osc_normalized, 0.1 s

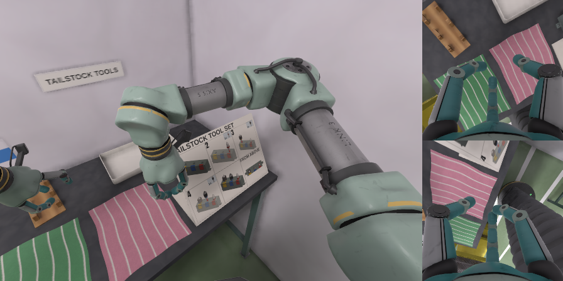R 428 -59 281, 11 -8 -99, -99 -11 -10, 24, tips 0 -43 146, 7 4 147, -8 4 147. L 599 254 225, 47 -15 -87, 24 -93 29, 45, tips 0 49 147, 18 -10 147, -19 -11 147. Base. Camera 107 -32 666, 74 -31 -60, -39 -92 0

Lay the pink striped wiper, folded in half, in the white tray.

[0.019, 0.037, -0.044, -0.014, 0.000, 0.020, 0.67, 0.000, 0.000, 0.000, 0.000, 0.000, 0.000, 0.000, 0.000, 0.000, -0.028, -0.020, -0.032, -0.032, 0.043, 0.099, 0.37, 0.000, 0.000, 0.000, 0.000, 0.000, 0.000, 0.000, 0.000, 0.000, 0.000, 0.000, 0.000]
